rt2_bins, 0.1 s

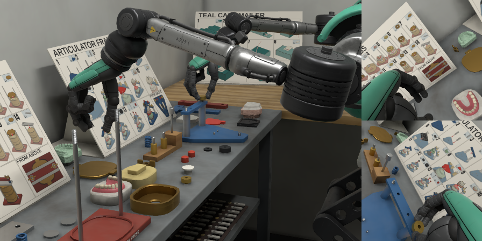R 527 -142 104, 1 2 -100, 84 54 2, 15, tips 15 31 124, 23 61 125, 6 61 125, -11 43 56, -22 42 51. L 526 440 174, 0 0 -100, -100 1 0, 28, tips 15 -26 124, 23 -69 125, 6 -68 125, -10 -40 66, -21 -39 59. Base. Camera -33 1378 479, 37 -89 -27, -93 -38 -1

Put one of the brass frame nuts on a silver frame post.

0 128 128 128 128 128 128 254 128 128 128 128 128 128 128 128 128 128 128 128 128 128 128 128 128 128 128 128 128 180 128 128 128 128 128 128 128 128 128 128 128 128 128 128 128 128 128 128
